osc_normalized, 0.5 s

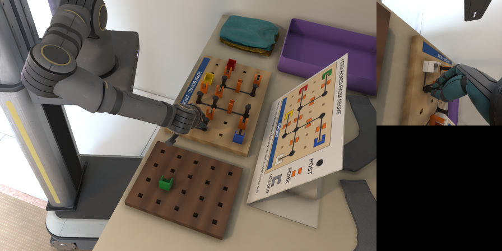R 393 -96 817, 58 16 -80, -26 97 0, 5, tips 13 30 104, 18 46 105, 4 50 105. Base. Camera 304 -762 1573, 4 65 -76, 100 0 6

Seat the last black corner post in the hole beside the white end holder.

[0.000, -0.003, -0.039, 0.000, 0.000, 0.000, 1.00, 0.001, 0.007, -0.001, 0.000, 0.000, 0.000, -0.002, -0.002, -0.007, 0.000, 0.000, 0.000]
